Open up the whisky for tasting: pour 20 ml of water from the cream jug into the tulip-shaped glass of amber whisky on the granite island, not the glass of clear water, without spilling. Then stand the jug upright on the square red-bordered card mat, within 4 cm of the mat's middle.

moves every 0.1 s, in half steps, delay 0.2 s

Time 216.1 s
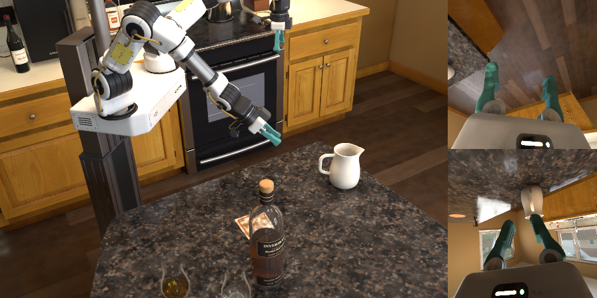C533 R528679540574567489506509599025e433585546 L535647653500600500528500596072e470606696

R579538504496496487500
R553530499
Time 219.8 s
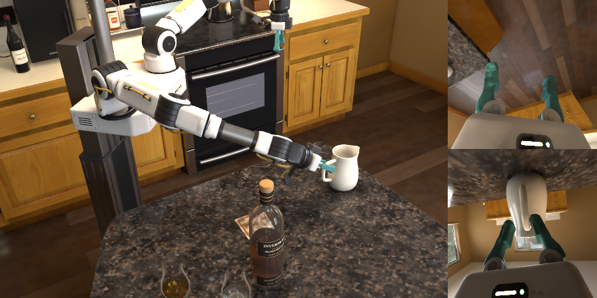C533 R562697529575557533453512587025e449643528 L535647653500600500528500596072e470606696

hold
hold
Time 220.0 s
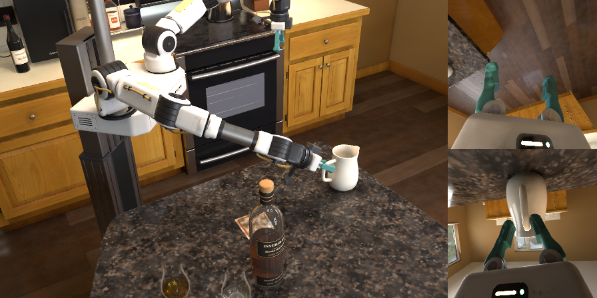C533 R562696529575557533453512587025e449643528 L535647653500600500528500596072e470606696

hold
R488490498
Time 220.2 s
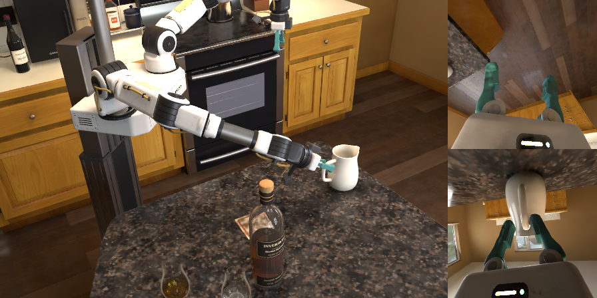C533 R562696529575557533453512587025e449642527 L535647653500600500528500596072e470606696

R476480496
R459458489
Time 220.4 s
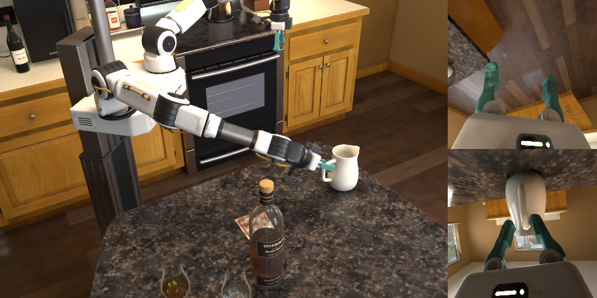C533 R562696529575557533453512587025e449642527 L535647653500600500528500596072e470606696

R452442485500504498500
R458452495506524499500
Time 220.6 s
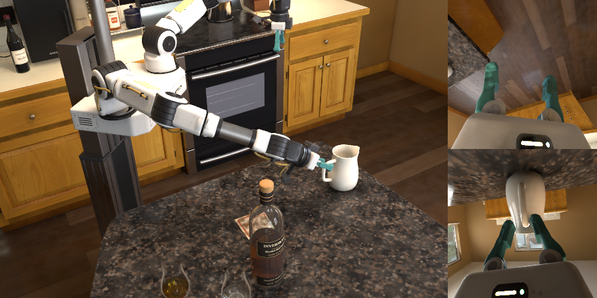C533 R560695528575557533453512587025e447640525 L536647653500600500528500596072e470606696

R472472509513546498500
R486492522517558497500
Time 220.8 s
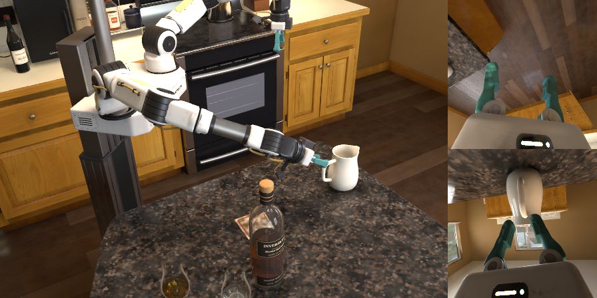C533 R555689527576557532454512588025e441634520 L535647653500600500528500596072e470606696

R492502523517562497500
R494506523517562497500
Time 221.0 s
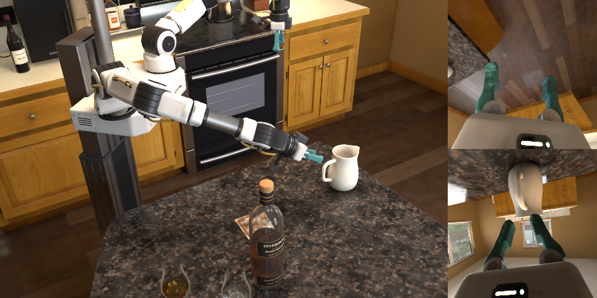C533 R552686527580555522468509594025e438626518 L535646653500600500528500596072e470606696

R492504521515564496500
R490502521514566498500e551452590
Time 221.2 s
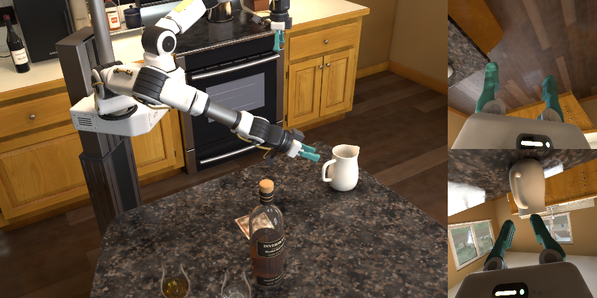C533 R552686530584553508489503599025e440618522 L535647653500600500528500596072e470606696

R490502521514566498500e546470585
R488504520514564498500
